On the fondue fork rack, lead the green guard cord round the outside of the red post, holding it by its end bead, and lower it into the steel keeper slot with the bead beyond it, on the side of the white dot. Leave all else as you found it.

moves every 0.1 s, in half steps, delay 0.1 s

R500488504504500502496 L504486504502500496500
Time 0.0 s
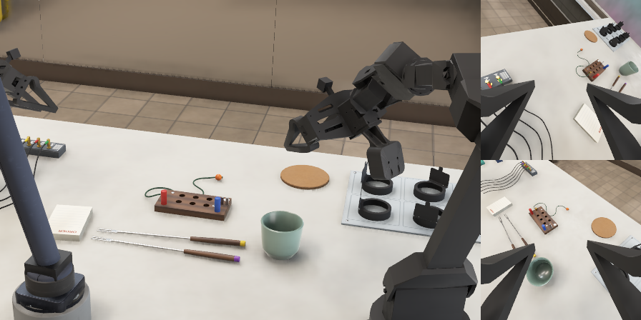C526 R530626528454570554574498567066 L426634564572566522552470420066

R491490513512488493500
R480494528527470482494
R465502548543448468500
R451506563555428456496
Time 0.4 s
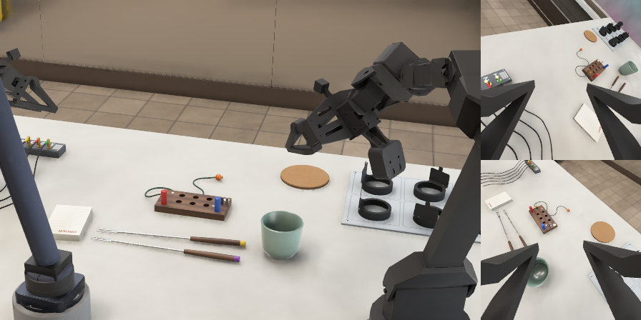C526 R529627530453570554567489573057 L426634564572566521552469420066

R444510573563420449500
R442514576569416445496
R442518576569416445500
R443520575569416445496
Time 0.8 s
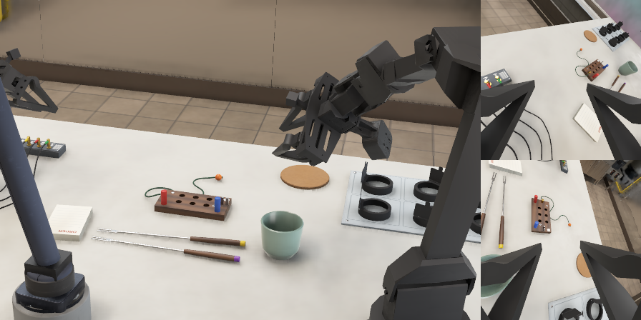C526 R520632541448566554511442581049 L427634564572566521552469420066

R444522573569416445500
R445524571570416443497
R446524569570416443500
R445526567570416443497
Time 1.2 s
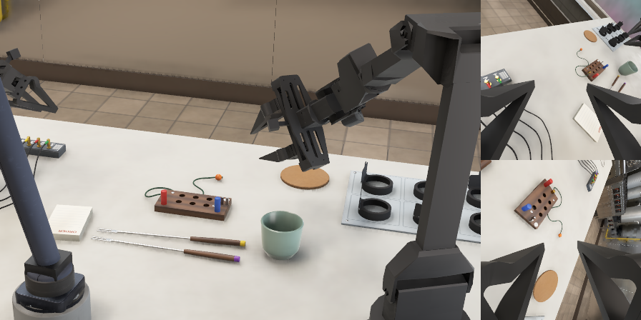C526 R512639551444565551454424545042 L427634564572566521552469420066

R443526566572416444500
R444528564572416444497
R445528562573416447500
R445530562573414447500
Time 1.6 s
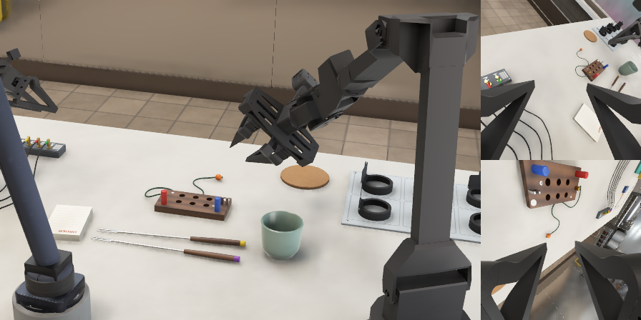C526 R506646558441565548424436493036 L427634564572566521552469420066

R446532560574414449500
R444534559576412450497
R447530554570420457500
R454522549560434465500
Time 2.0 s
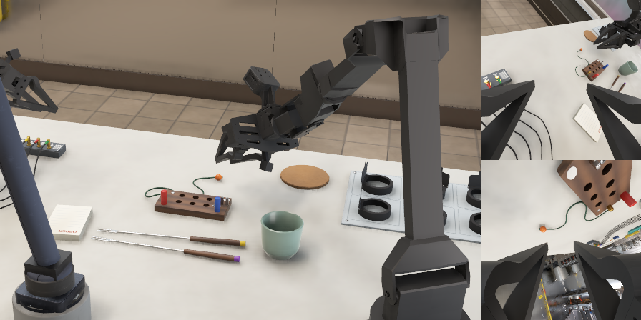C526 R499654566438565544428475435033 L427634564572566521552469420066

R464508536543454477500
hold
hold
hold
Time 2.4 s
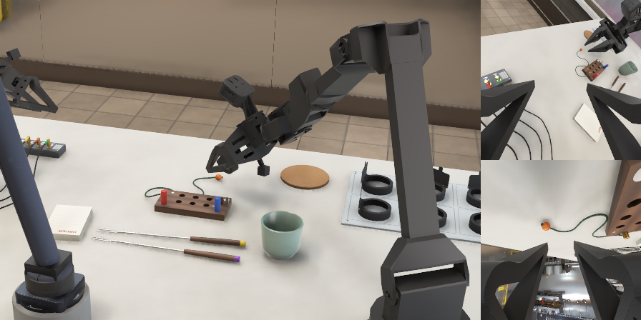C526 R495659571436565542444499417033 L427634564572566521552469420066

R491480513506496501497
R500486522506498501500
R511494532508500502500
R515502537508502502500
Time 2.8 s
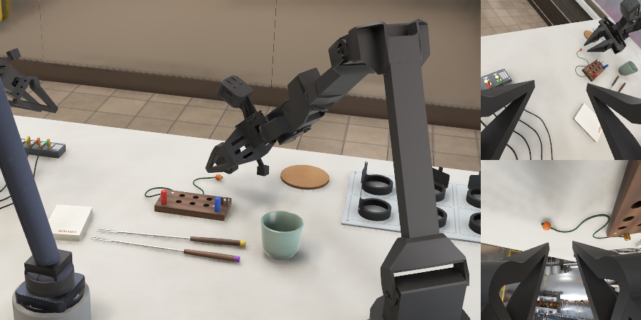C526 R494659571436565541446500416030 L427634564572566521552469420066

R519508538508504502497
R513508533
R506506528
R501498521
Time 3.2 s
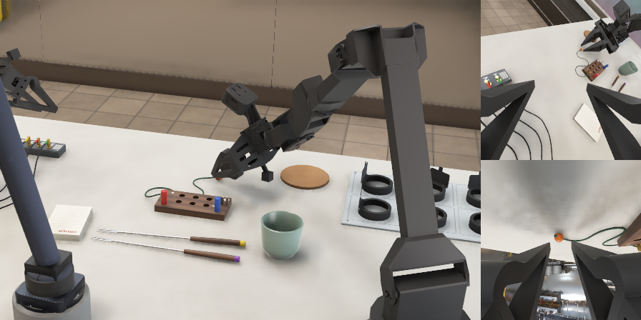C526 R497664574437565542445501416027 L427634564572566521552469420066

hold
hold
hold
R501480516504500502495
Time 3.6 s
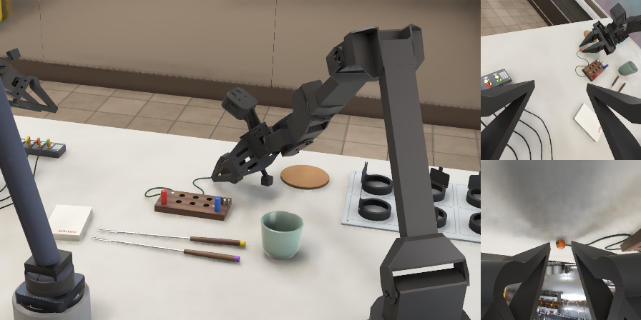C526 R497666575437565543445501416027 L427634564572566521552469420066

R501482516
R500484513504500502495
R500484513505502503496
hold
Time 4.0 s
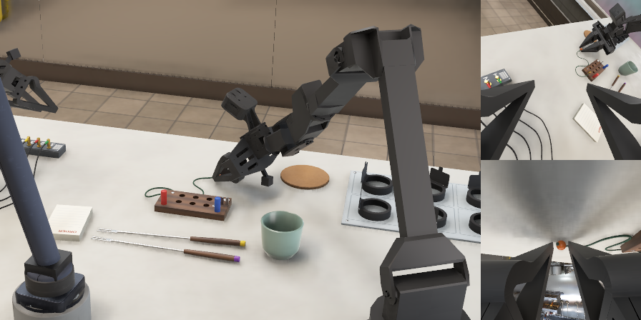C526 R497666575437565542446501416018 L427634564572566521552469420066

R500482513505502503495
R501484512
R502484510504500500496
hold
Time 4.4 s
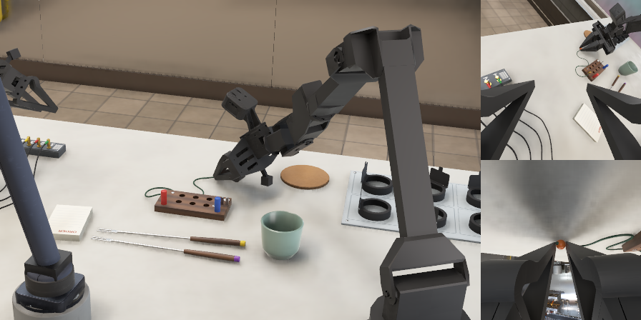C526 R497666575436564543445501416011 L427634564572566521552469420066

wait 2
R496470512505500503497
R489446513508500502500
R477434515508498502500
R458436517508494502500
